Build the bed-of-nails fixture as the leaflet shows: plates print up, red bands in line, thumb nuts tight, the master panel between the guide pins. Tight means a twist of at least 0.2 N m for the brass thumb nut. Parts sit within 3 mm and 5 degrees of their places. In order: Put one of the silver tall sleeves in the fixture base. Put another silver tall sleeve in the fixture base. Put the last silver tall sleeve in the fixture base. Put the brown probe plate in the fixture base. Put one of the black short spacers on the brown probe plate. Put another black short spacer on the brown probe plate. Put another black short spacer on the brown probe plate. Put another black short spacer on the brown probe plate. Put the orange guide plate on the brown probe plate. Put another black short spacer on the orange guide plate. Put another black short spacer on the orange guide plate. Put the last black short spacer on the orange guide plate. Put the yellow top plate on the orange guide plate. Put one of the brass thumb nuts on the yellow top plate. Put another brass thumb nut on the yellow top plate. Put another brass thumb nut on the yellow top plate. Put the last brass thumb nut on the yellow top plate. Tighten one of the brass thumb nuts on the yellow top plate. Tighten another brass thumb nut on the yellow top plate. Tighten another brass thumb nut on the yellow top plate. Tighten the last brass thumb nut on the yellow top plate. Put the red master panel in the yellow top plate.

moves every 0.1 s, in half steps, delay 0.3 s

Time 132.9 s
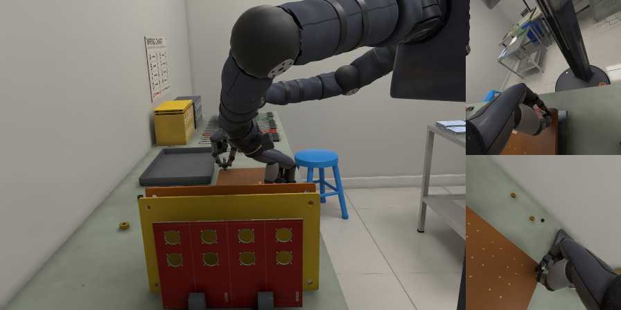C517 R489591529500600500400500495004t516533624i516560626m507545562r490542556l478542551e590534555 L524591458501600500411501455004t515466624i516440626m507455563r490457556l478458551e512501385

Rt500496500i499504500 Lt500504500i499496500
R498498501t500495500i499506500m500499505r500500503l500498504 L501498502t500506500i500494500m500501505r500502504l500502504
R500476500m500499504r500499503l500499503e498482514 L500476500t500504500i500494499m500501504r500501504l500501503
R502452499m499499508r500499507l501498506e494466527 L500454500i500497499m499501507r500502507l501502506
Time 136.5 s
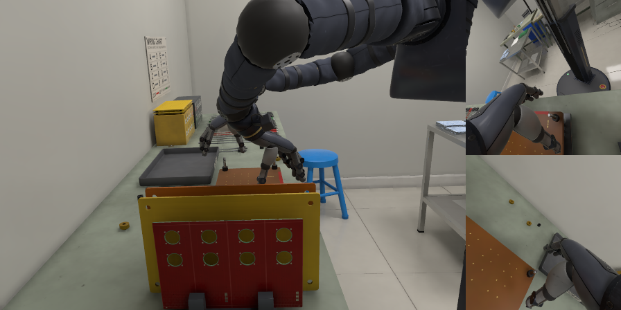C517 R489580528500600500400500494096t515488623i521605624m504606625r487607621l472604602e587524562 L525580457500600500411500454096t515512623i521394624m504394625r488393621l472397603e514498381

B500500536
B500500518
R501500508 L501498506
hold
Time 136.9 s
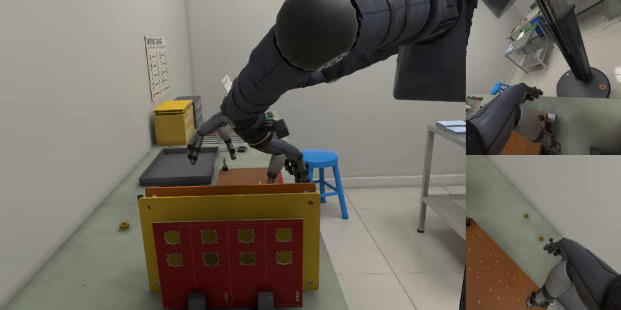C517 R482580509500600500402500480096t515488623i521605624m504606625r487607621l471604602e576524556 L526581443500600501418501442096t515512623i521394624m504394625r488393621l472397603e526498367

hold
hold
hold
hold
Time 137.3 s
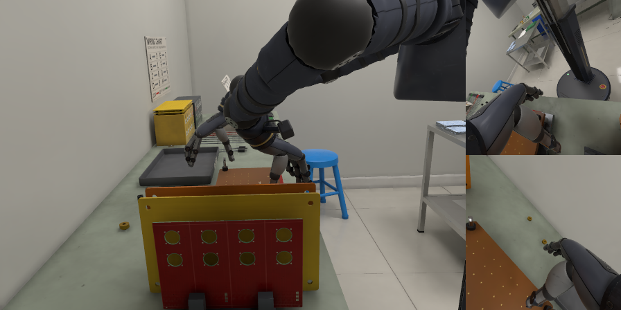C517 R481580507500600500402500479096t515488623i521605624m504606625r487607621l471604602e573524554 L527580442500600500419500441096t515512623i521394624m504394625r488393621l472397603e529498364

hold
hold
hold
hold
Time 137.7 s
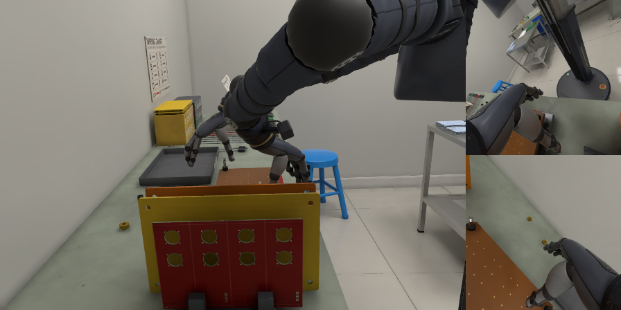C517 R481580507500600500402500479096t515488623i521605624m504606625r487607621l471604602e573524554 L527580442500600501419501441096t515512623i521394624m504394625r488393621l472397603e529498364

hold
hold
hold
hold
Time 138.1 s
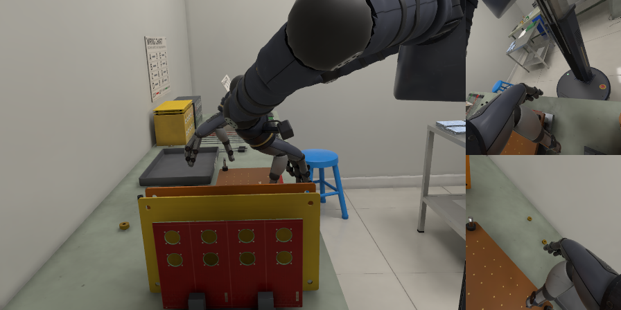C517 R481580507500600500402500479096t515488623i521605624m504606625r487607621l472604602e573524554 L527580442500600501419500441096t515512623i521394624m504394625r488393621l472397603e529498364

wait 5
R507490501499496503500t500511501i500495501m500494500r500495500l501496502 L495488498500496500500t500496501i500505501m500505500r500505500l500504502
R515480500501490506500t500518502i500488501m500488500r500488500l501491505 L487476495500488500500t500489501i500512501m500512500r500512500l500510505
R524478500500474515500t500516501i500487500m500487500r500488500 L477472493500470500500t500486501i500513501m500512500r500512500l500511505
R533482501502458523500t500513500i500489500m500488500r500488500l500494503 L469472490500452500500t500487500i500511500m500512500r500512500l500512503
R536488502504452529500t500511500i500488500m500488500r500488500l500492503 L464474488500442500500t500488500i500511500m500512500r500512500l500512501
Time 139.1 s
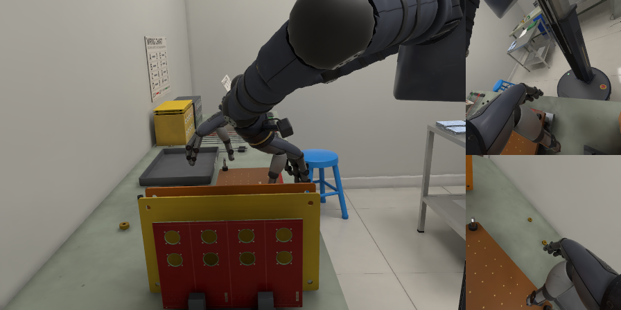C517 R482579507498600500403498476093t515494624i521602625m504603625r488603622l472602604e573524555 L526579442500600501421500439096t515510624i521398625m504397625r488397622l472401605e529497364

R533490501507450530500t500512500i500487500m500488500r500488500l500491502 L466478489500440500500t500488500i500511500m500512500r500512500l500512500
R530492500509450529500t500505500i500488500m500488500r500488500l500490501 L467480491500442500500t500487500i500511500m500512500r500512500l500511500
R529492500511450530500t500503500i500495500m500490500r500494500l500488500e523480542 L469482490500442500500t500489500i500511500m500512500r500512500l500513500
R527496501514452531500t500502500i500496500m500495500r500495500l500495500e517472538 L471484489500442500500t500490500i500512500m500512500r500512500l500512500
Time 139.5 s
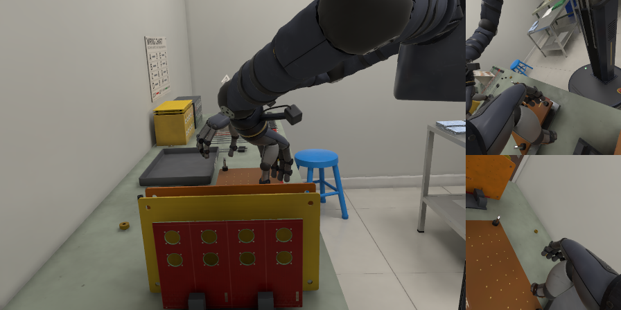C517 R488575507480598500417483448059t515512624i521585626m504586625r488587622l472591608e580525566 L519573439500600501448501414064t515493624i521414626m504413625r488413621l472417609e536493358

R527494501518452531500m500497500r500496500l500495500e514470531 L471484489500442500500t500491500i500513500m500512500r500512500l500505500
R526494499520454530500t500499500i500499500m499500500 L472484491500442500500t500490500i500506500m500511500r500510500l500504500
R526496499522456530500t500506499i500496499m500497499 L473486493500440500500t500491500i500506500m500505500r500505500
R524498500526456530500t500502500i500499500m500499500 L474486492500440500500t500496500m500503500r500503500e526494489
